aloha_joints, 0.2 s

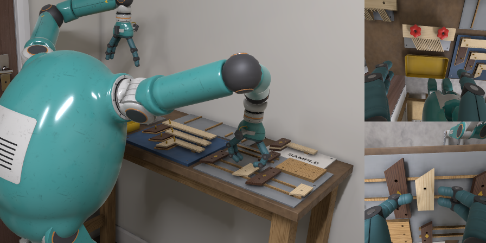R joints 62 120 -56 124 107 -66 -65, 340 -440 30, -2 2 -100, 0 100 2, 44, tips 0 -31 130, 12 30 131, -12 30 131. L joints 122 74 -66 106 -65 106 -25, 439 198 237, 0 0 -100, 0 -100 0, 126, tips 0 75 145, 12 -74 147, -12 -74 147. Torso joints 418. Base. Camera -854 -1062 640, 76 56 -34, 61 -79 5
[2.131, 1.290, -1.146, 1.857, -1.137, 1.846, -0.438, 1.00, 0.000, 0.075, 0.145, 0.012, -0.074, 0.147, -0.012, -0.074, 0.147, 1.087, 2.096, -0.983, 2.165, 1.863, -1.146, -1.140, 0.35, 0.000, -0.031, 0.130, 0.012, 0.030, 0.131, -0.012, 0.030, 0.131, 0.418, 0.000, 0.000, 0.000]

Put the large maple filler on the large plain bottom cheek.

[2.131, 1.290, -1.146, 1.857, -1.137, 1.846, -0.438, 1.00, 0.000, 0.075, 0.145, 0.012, -0.074, 0.147, -0.012, -0.074, 0.147, 1.072, 2.084, -0.996, 2.169, 1.840, -1.122, -1.122, 0.35, 0.000, -0.031, 0.130, 0.012, 0.030, 0.131, -0.012, 0.030, 0.131, 0.418, 0.000, 0.000, 0.000]
